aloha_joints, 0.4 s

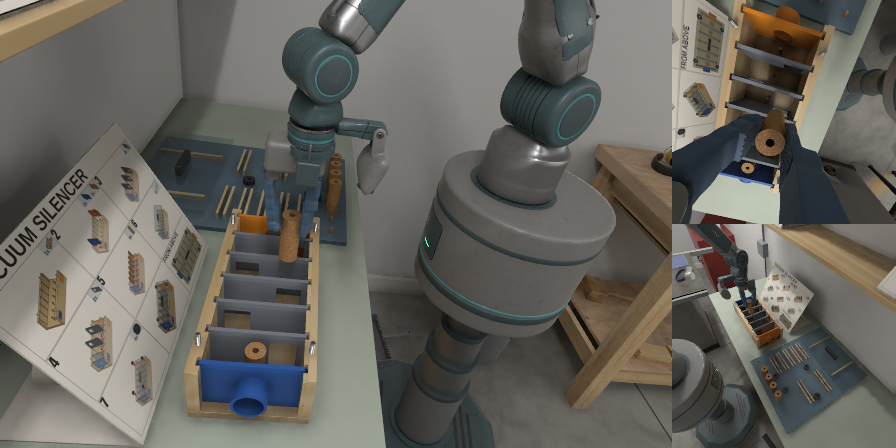R joints -35 26 117 -1 37 -62, 421 267 210, 0 -1 -100, -99 -14 0, 29. Torso joints 320. Base. Camera 353 820 621, 2 -81 -58, -98 -12 14
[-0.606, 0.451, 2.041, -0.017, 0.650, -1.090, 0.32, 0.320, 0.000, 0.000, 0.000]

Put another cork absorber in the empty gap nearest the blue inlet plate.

[-0.732, 0.589, 1.810, -0.004, 0.736, -0.980, 0.00, 0.320, 0.000, 0.000, 0.000]
